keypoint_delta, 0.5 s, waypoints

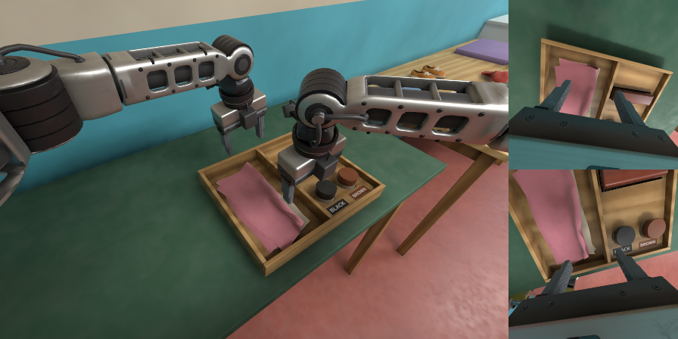R 105 349 317, 8 99 15, 82 -15 55, 80. L -24 343 459, 7 98 16, 82 -15 55, 80. Base. Camera 481, 0 69 72, 100 0 0

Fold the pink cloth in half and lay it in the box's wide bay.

R502465480502499500502499500 L447471483501501500501500500 B500500500
